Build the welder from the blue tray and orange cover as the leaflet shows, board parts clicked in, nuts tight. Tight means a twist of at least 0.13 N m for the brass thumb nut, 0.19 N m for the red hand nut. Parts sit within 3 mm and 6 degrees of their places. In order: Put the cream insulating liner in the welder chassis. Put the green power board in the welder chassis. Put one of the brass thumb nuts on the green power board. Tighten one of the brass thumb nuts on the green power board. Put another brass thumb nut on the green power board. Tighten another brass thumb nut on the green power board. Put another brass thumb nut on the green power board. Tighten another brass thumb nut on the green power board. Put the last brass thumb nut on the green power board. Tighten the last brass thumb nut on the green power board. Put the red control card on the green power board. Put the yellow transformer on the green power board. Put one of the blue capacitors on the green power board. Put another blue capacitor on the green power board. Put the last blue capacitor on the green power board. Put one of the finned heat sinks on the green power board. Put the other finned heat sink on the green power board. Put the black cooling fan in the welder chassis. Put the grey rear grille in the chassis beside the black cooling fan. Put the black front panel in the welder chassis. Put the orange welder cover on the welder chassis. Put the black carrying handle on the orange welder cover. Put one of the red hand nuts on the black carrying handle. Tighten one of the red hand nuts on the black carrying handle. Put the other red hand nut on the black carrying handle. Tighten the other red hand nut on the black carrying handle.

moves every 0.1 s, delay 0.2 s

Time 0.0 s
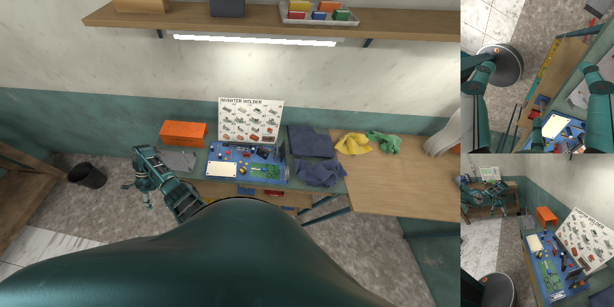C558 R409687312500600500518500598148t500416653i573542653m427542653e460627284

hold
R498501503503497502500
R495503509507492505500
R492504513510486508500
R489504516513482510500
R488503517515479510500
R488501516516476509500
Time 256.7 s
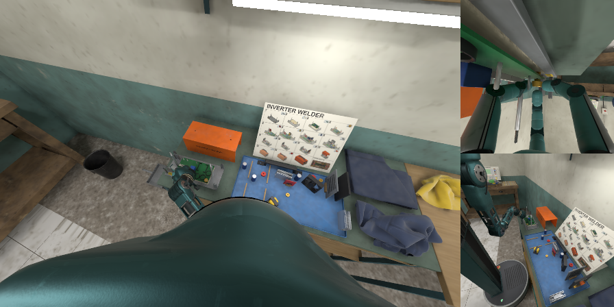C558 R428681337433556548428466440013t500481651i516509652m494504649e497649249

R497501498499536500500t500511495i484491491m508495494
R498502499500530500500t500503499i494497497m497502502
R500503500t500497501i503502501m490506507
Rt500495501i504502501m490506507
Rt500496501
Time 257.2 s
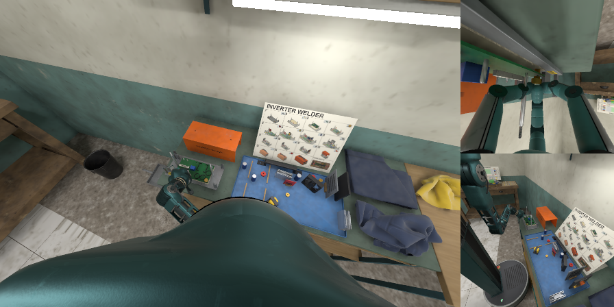C558 R428681337451555568413466465006t500487649i511506649m507496640e492649252

Ri502501501
hold
Rt500497501i502501501
Ri502501501m499501500
R502504499499500500500t500496501
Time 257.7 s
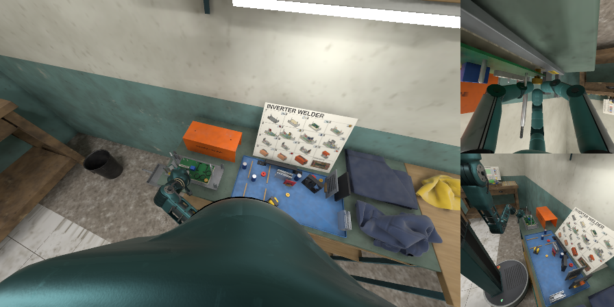C558 R428681337452555568412466466007t500484650i514508650m498501646e492648252

R503505500499487500500
R504506500499470500500
R504503501500466501500t500497501
R502499501501480501500t500499500
R501502504t500501499i498499499
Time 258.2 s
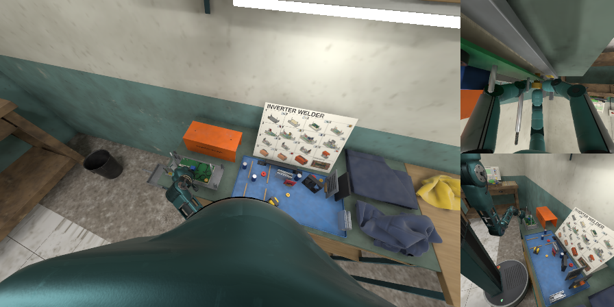C558 R428682336435557551425466443012t500480651i516509651m497502646e497649250

Rt500502499
hold
Rt500501500
R501502499500500501500t500501500
R501502500
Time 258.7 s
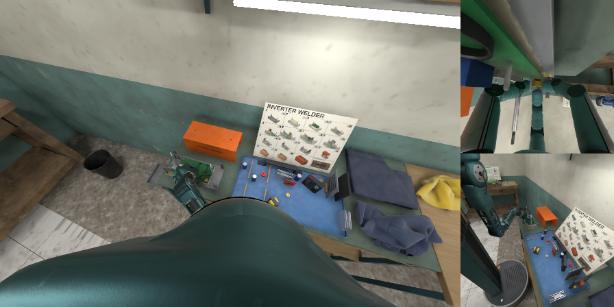C558 R428682337430556544432467435011t500480651i516509651m497502646e499649249

hold
Rt500498501i500500501m493504505
Rt500501500i496498499m496502503
R501502499499507500500t500505498i492495496m501499500
R499503498499524500500t500506498m505497497
R498503498499538501500t500506498i491495496m506497497
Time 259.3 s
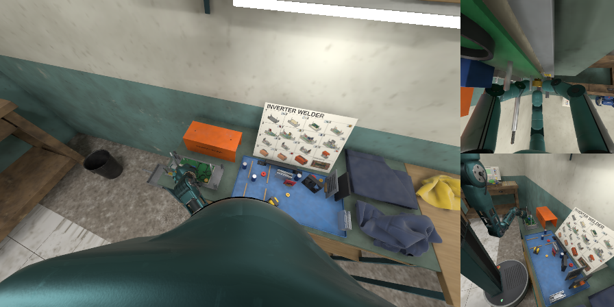C558 R428682337430556544432467435014t500480651i516509651m493504650e498649249

R499501498500529501500
R500500499500512500500i493496497
hold
Rt500507497
Rt500506497i494496497
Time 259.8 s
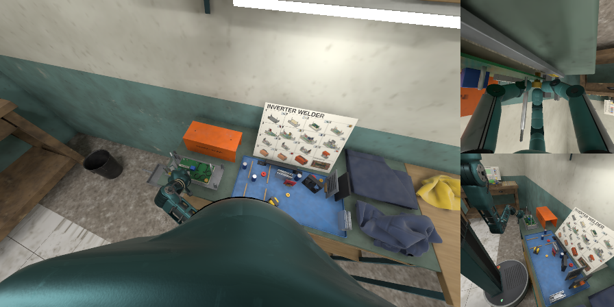C558 R428682337453556568412466467008t500481652i514508651m498501646e492648252

Rt500503499i497498499
R501500499500498500500t500499500i501500500
R502501500500485500500t500499500m499501500
R503502501499469500500
R504499502500467500500
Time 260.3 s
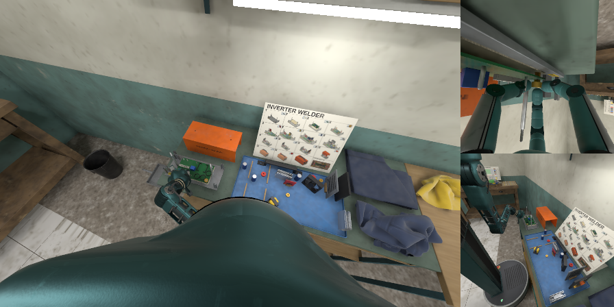C558 R428682337452556568412466466009t500480652i514508651m499501646e493649251

R503498501502481500500
Ri499499500
Rt500501499
R500502501
R501498500
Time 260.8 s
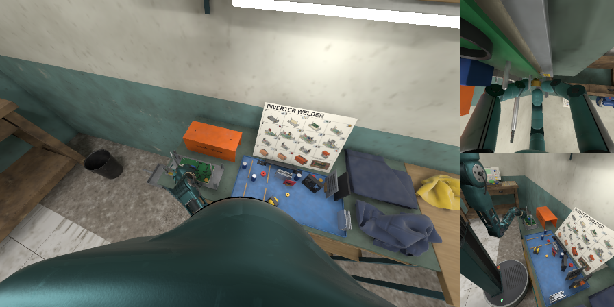C558 R428682337430556545432467435011t500479652i515509651m498501646e498649249

R500490501500499498500
R499485502501497494500t500502500i501501501m486508506
R498490502502494489500t500502501
R498496502502491486500
R498498502502490485500
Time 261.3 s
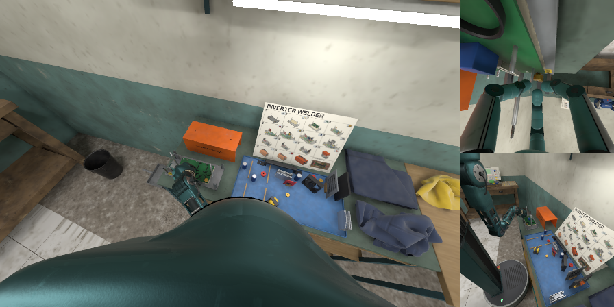C558 R428679337431558544432469434010t500479652i514508651m497502646e497649250

R498499502502490485500
R498500501502490485500
R498499502501489485500
R498500502501489485500
R498500502501489485500
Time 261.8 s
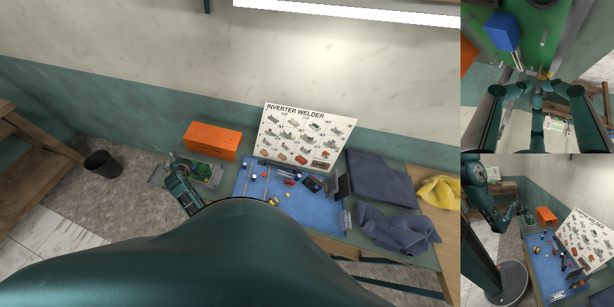C558 R427678337442573536439490422020t500481653i516509652m484509652e492648255

R498500502500488486500
R498500502499488487500
R498500502499488487500
R498501502498487487500
R498502502498486487500
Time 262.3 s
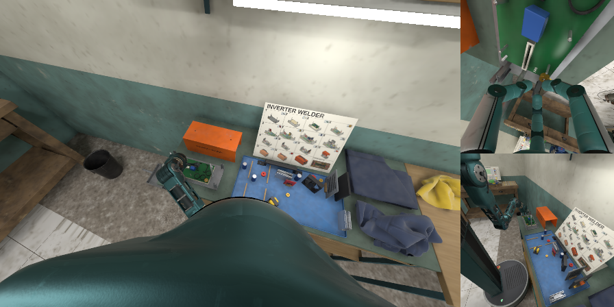C558 R427678338458587525457506410020t500481653i516509652m484509652e486646262

R498503502497486487500m500500501
R498504501497487487500
R496506502497487488500
R494510503497488490500
R492507504498492494500t500497501
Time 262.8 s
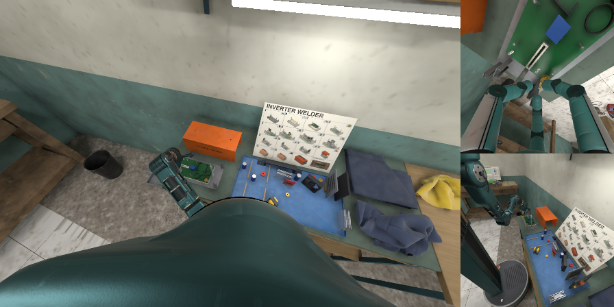C558 R426677339477596513485510402021t500483652i516509652m482511652e479643269

R491505503498495498500t500495502
R490503502t500494502
R490503501t500494502
Rt500493502
hold
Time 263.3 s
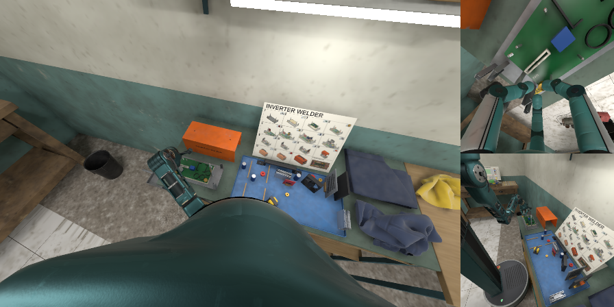C558 R427679340485599508497508400018t500484651i516509652m484509653e477642271

Rt500494502
R491502502t500494502i501501501
hold
R492504501i502501501
R493508500499498499500
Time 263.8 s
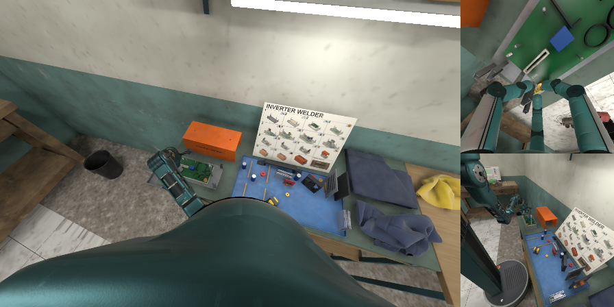C558 R426679339485599508497508400020t500482652i515509652m484509653e477642271

R493512498499497498500t500495502
R493514496
R494515496498497499500t500498501i505503503
Ri507504505
Rt500502500i509505506
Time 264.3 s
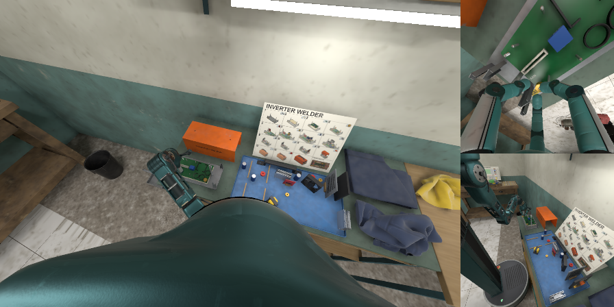C558 R426681339486599509498509400020t500477654i512507649m484509653e477642270

Ri511506507
Rt500503499i512507507
Rt500504499i513507508
Ri514508509
Rt500506499i506503506m502499500
R493512498499500500500t500506498i503502503m505497498
R493513498499507500500t500509496i498499500m510494495
R493513498499522500500t500511495i493496498m514492493
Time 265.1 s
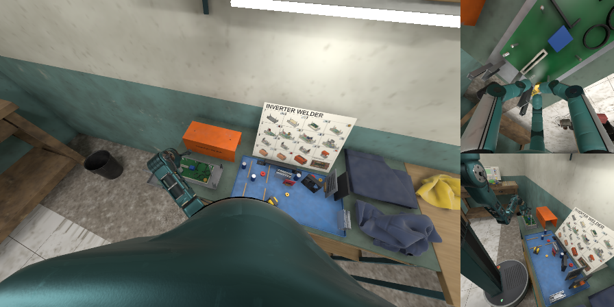C558 R426681339487599508499508400019t500479654i511506649m484509653e477642270

R493511499499527500500t500509496i493496498m512493494
R495509500500517500500m507496496
R498508500t500503499i499499501m505497498
Rt500498501i503502504m500500501
hold
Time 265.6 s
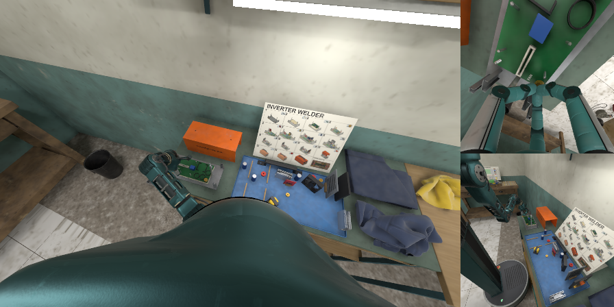C558 R426682338490599511470508405000t500490649i506503646m494504649e474640271

R499501501t500499501
R499501501500500500500m502499499
Rt500501500i501501502m502499498
Rt500502499i499500501m503498498
Rt500503498i498499500m504498497
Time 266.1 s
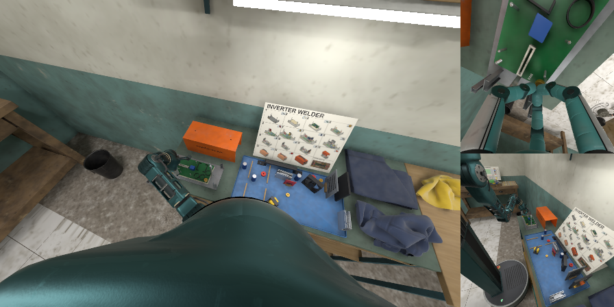C558 R426681338490599511469508405002t500489650i506504647m492505650e474640271

R500500501500500500500t500503499
hold
hold
hold
R500505499t500501499m503498498
